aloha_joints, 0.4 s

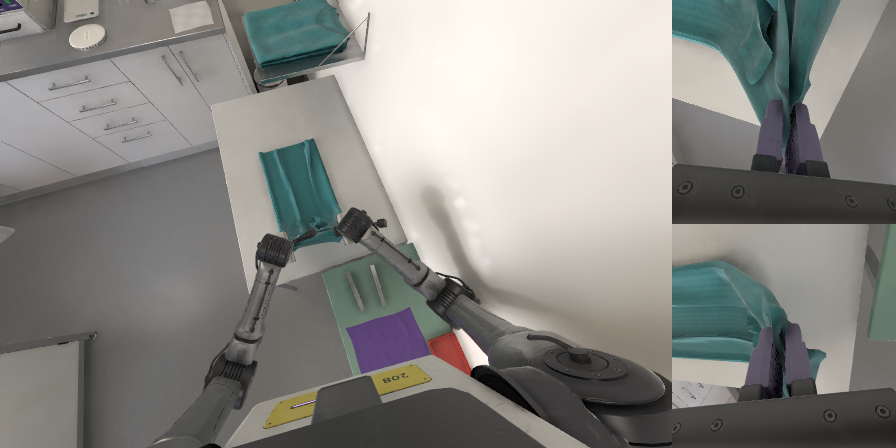R joints 9 14 -37 107 9 -94 -55, 415 -98 201, 24 2 -97, -97 -8 -24, 7. L joints 2 9 -30 110 1 -96 126, 397 115 201, 24 2 -97, -97 -8 -24, 7. Torso joints 572. Base. Head -14 72. Camera 210 -12 932, 30 -7 -95, -23 -97 0
[0.044, 0.159, -0.518, 1.923, 0.014, -1.682, 2.194, 0.08, 0.163, 0.240, -0.652, 1.866, 0.153, -1.644, -0.965, 0.08, 0.572, 0.000, 0.000, 0.000, -0.236, 1.257]

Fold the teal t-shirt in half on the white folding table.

[0.044, 0.159, -0.519, 1.922, 0.014, -1.681, 2.194, 0.05, 0.106, 0.159, -0.554, 1.866, 0.074, -1.656, -1.078, 0.07, 0.573, 0.000, 0.000, 0.000, -0.236, 1.447]
